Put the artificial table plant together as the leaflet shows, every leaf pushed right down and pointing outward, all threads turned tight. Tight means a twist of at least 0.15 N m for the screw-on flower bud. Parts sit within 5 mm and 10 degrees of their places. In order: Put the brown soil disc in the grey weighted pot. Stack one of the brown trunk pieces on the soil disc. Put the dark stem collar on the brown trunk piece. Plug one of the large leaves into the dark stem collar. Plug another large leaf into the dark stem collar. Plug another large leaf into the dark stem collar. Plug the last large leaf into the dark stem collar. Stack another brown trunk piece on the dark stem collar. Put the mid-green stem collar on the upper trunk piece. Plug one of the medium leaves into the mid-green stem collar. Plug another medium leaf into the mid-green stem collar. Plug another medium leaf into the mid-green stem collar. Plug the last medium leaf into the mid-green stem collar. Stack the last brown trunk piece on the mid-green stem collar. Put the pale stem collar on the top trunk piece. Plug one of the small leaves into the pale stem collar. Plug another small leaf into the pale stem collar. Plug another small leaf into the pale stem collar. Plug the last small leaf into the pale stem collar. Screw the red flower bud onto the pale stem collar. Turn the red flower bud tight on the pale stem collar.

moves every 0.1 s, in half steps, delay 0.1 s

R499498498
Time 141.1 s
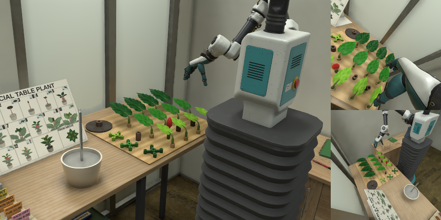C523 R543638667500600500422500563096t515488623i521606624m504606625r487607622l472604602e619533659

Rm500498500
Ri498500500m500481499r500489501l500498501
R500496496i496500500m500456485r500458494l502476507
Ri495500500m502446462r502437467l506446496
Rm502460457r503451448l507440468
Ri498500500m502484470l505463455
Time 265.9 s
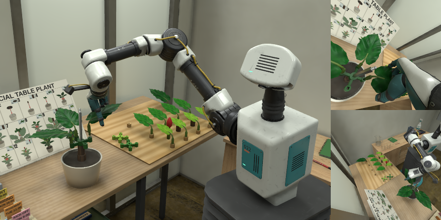C523 R444642556517598506457502590057t515498624i515595626m506545565r490543557l478541552e510574576

R503502498
R504504500
R504506500t501507501
R504506500
R503506498
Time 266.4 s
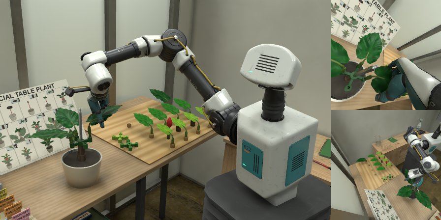C523 R444644556517598506457502590057t515498624i515595626m506545565r490543557l478541552e510574576

R503508498
R502508499
R502508499
R503506498
R503506498
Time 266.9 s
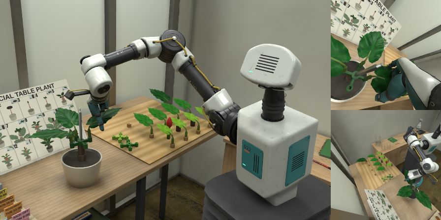C523 R444647556517598506457502590057t515498624i515595626m506545565r490543557l478541552e509575576

R504506500
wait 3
Rt500504501i500497501
Rt500501500i500499500
Rt500498500i500501500
Rt500496500i500503500
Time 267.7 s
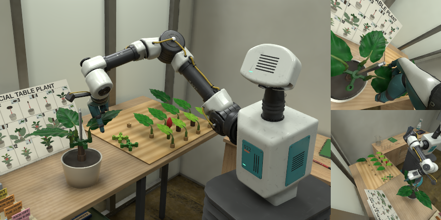C523 R445648556517598506457502590059t515497624i515596626m506545565r490543557l478541552e508576576

Rt500492499i500507499m500500501r500499501l500500501
Rt500492498i500508498m500499505r500498503l500500503
Rt500496499i500505499m500499507r500497504l500499503
Rm500499506r500499506l500500503
Rm500500504l500500502
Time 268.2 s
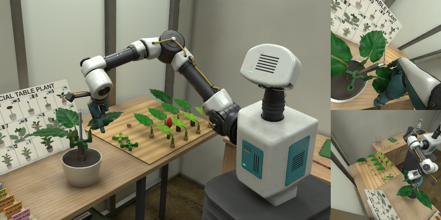C523 R444648556517598506457502590071t515488623i515605624m506544568r490541559l478541554e508576576

Rr500501503
R502492499m500500502r500500502l500500502
R502478499
R501458502l501498502
R497436507499502503500
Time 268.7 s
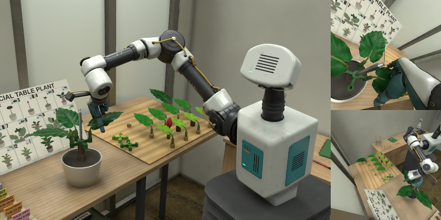C523 R444648556517598506457502590071t515488623i515604624m506544574r490540565l478541558e508575576

R486430519499506503500l501499501
R469446537497512507500
R457468548498516508500
R462486545498514508500
R474492531499510506500
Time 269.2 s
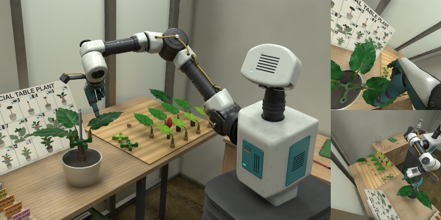C523 R440635561515599504462502593071t515488623i515604624m506544574r490540566l479539559e510574576

R490494514
hold
hold
hold
hold
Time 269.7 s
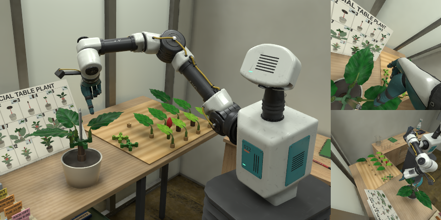C523 R435634566512599502468502595071t515488623i515604624m506544574r490540566l479539559e509575576

B500498495
B501494485
B501490471
B502485458
B502481448
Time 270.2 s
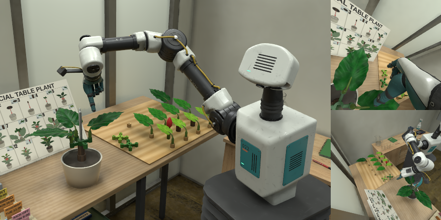C523 R436634575512599502472502596071t515488623i515604624m506544574r490540566l479539559e510575582

B502477439
B502475431
B502473426
B502472424
B502472423
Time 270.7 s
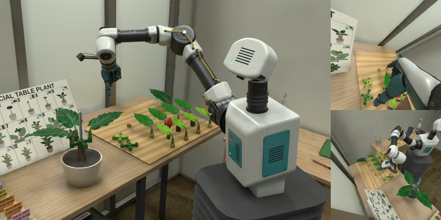C523 R449635620512599499495502600071t515488623i515604624m506544574r490540566l479539559e523576610

B502473425
B502475430
B502477437
B502480446
B502484456
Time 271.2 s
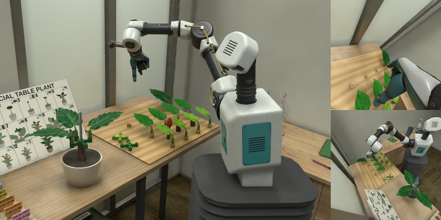C523 R476635667511599495521502598071t515488623i515604624m506544574r490540566l479539559e545575637

B501489469
B501494482
hold
hold
hold
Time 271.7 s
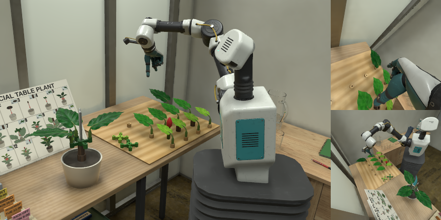C523 R489634682511599494531502595071t515488623i515604624m506544574r490540566l479539559e555575645

hold
hold
R509508513501504502500
R513522527502508503500
R523542554504514507500
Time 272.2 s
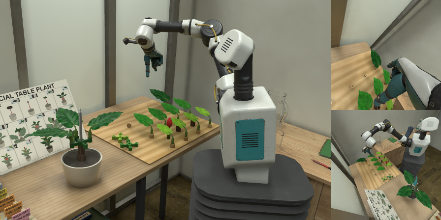C523 R489635682511599495531502595071t515488623i515604624m506544574r490540566l479539559e555576646

R528560577504518510500
R535576596506524513500
R540586607508530512500
R541588609509532511500
R541588609511532510500
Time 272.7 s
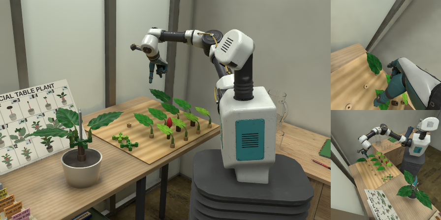C523 R495651702502600497547502588071t515488623i515604624m506544574r490540566l479539559e558590656

R536586598511528510500
R533580581510524508500
R521564548506514506500
R510550520505506504500
R503528501
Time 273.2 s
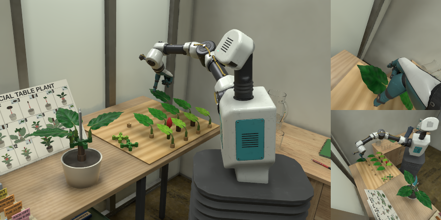C523 R502670723495600503564501577071t515488623i515604624m506544574r490540566l479539559e554602660

hold
R502496496500500500500
hold
hold
hold
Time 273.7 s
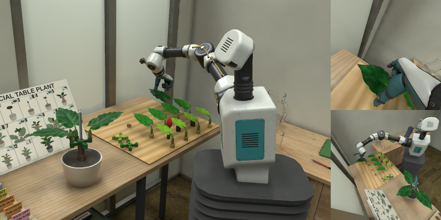C523 R503676725494600504565500576071t515488623i515604624m506544574r490540566l479539559e553604660

R506514498
R507534500
R507548500
R504542500
R502524496
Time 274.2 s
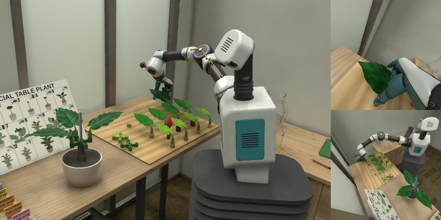C523 R503682725495600504565500576071t515488623i515604624m506544574r490540566l479539559e552606661

R502506496
hold
hold
hold
Rt500505501i500495501
Rt500511501i500488501
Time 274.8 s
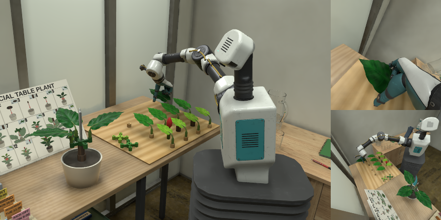C523 R503685725494600504565500576071t515488623i515604624m506544574r490540566l479539559e551607661

Rt500508501i500496501
Rt500505501i500499500m500500499
Rt499505502i500498501m500500497r500500497l500500497
R503492498i500495502
R503486498t500508501i501492501m500500497r500500497
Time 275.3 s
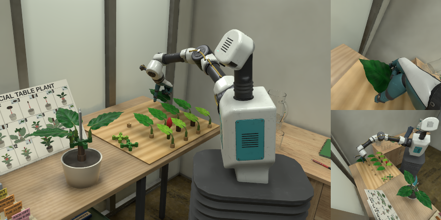C523 R503685725494600504565500576062t515495625i515599626m506544572r490540564l479539558e551607661

R505484497m500500497r500500497l501501498
R504482495t501510501i500492501m500500497l501501498
Rm500500497r500500497l500501498
Rt502511502m500500497l500500498
hold
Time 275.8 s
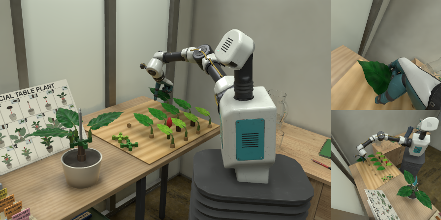C523 R503683725495600504565500576062t514493624i515597626m506544568r491540560l479540554e552606661

Rt503511502m500500497r499501498l500501498
hold
R502486496
R502472499i499494501m500501500r500502499
R503448501
R504420500
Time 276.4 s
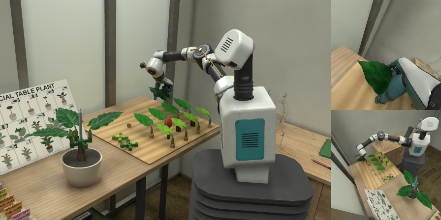C523 R503681726495600505565500576062t514493624i515597626m506544564r490541558l479541552e552606661

R503400486499512506500
R499392465499532513500
R498404444499554517500
R495430429498568520500
R494454421496576519500
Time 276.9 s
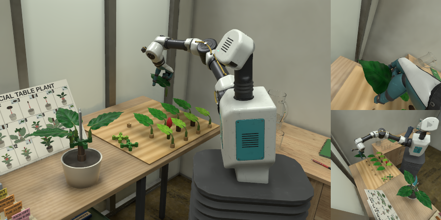C523 R502660721488599505577506563063t516493624i515597626m506545565r490542557l479541552e555598659

R495464418496578519500
R494468416494578516500t499511502i500495501
R492468413492578514500
R490468409491580513500
R487466409490580511500
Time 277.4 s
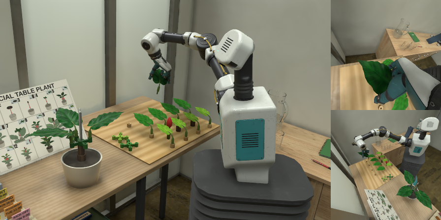C523 R500651702479597513598520505063t516493624i515597626m506545565r490542557l479541552e553592656

R483466409489578509500
R479466411490578506500
R475466412490578506500
R471464414489576505500
R468462416486576504500
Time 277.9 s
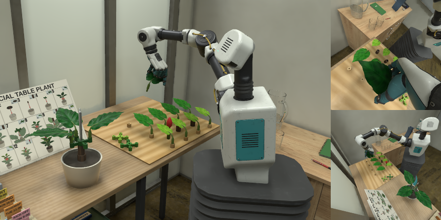C523 R495643682483597519579525443063t515493624i515597626m506545565r490542557l479541552e552589654

R463458419487576501500
R458456420486578500500
R455452422485578498500
R453450426482578497500
R452448429482578495500
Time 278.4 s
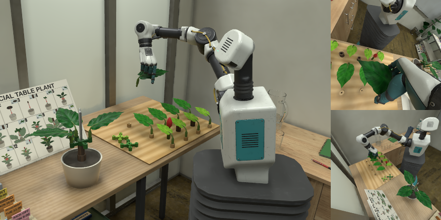C523 R486633662495598516529517406063t515493624i515597626m506545565r490542557l479541552e550585651

R453446433481576493500
R453446437480574491500
R461452449483562492500
R471464462486546492500
R482478476491530494500t499512502i501496500
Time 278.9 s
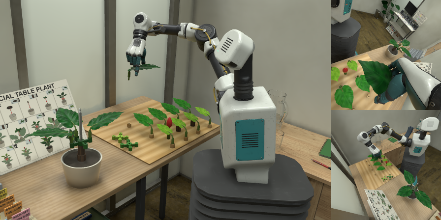C523 R475621647507600502471504404063t515493624i515597626m506545565r490542557l479541552e549580648

R492488488
hold
hold
hold
B500502500
B500509501
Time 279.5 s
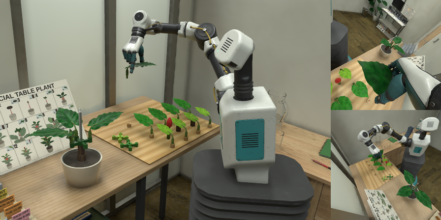C523 R473618644510599496459501409063t514493624i516597626m506545565r490542557l479541552e549580647

Rt501512502 B501519504
B501529506
B502539507
B502548509
B502554511
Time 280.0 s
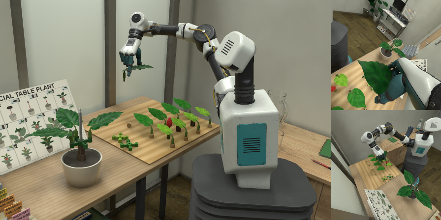C523 R471618634510599496460501408063t515493624i516597626m506545565r490542557l479541552e546579634

B502559512
B503564512
B503567513
Rt502512502i499495500 B502570514
B502570514
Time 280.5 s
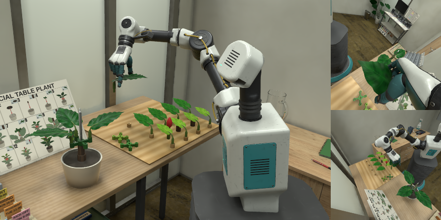C523 R464618594510599497464501407063t515493624i516597626m506545565r490542557l479541552e540579601

B502568513
B502564512
B502560512
B502553511
B502546509
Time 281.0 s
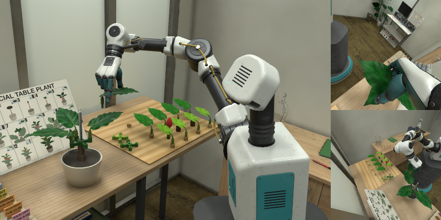C523 R459618552510599498469501405063t516493624i515597626m506545565r490542557l479541552e534580564

Rt499512502 B501537507
B501528505
B501518504
R503498501498500501500
hold
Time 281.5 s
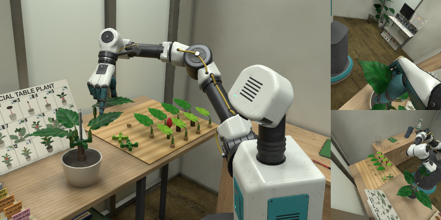C523 R457618532510599498471501404063t515493624i515597626m506545565r490542557l479541552e532580545

hold
hold
hold
R496500490500510500500
R487510491500520500500
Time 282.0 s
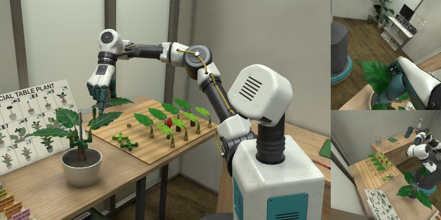C523 R457618531510599497471500404063t515493624i515597626m506545565r490542557l479541552e532580544

R474520493498536501500
R465528489498550501500
R457534485497562499500
R453542482497566499500
R457554485497556499500
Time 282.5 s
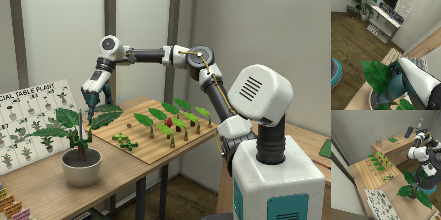C523 R450624529509599493443499418063t515493624i515597626m506545565r490542557l479541552e535581547

R467564490496540498500
R481562496495522496500
R492548498495510496500
R500524500
R503506498500500500500
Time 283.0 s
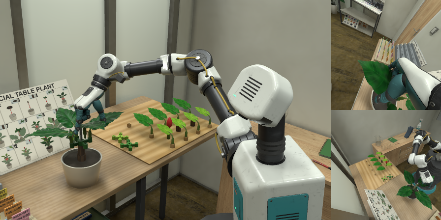C523 R442638527510599487421499439063t515493624i515597626m506545565r490542557l479541552e534586549

hold
hold
hold
R502498496
R503502493
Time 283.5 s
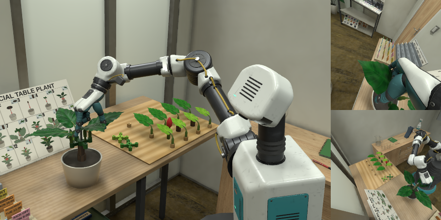C523 R442640527510599487421499439063t515493624i515597626m506545565r490542557l479541552e534586549

R504504491
R505504492
R504502495
R503502498
R502502499
